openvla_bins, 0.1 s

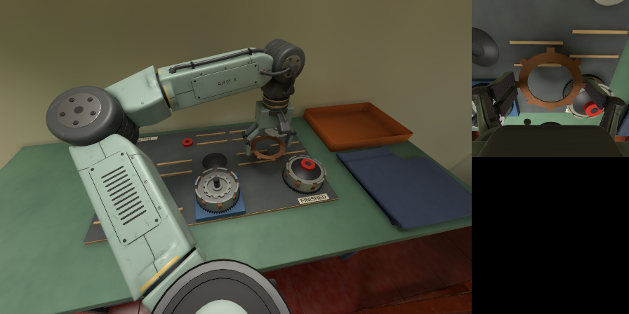R 97 -29 546, 1 69 72, 98 -14 13, 116. Base. Camera 1313, 0 -70 -71

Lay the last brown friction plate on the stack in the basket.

114 134 117 128 128 128 231 128 128 128
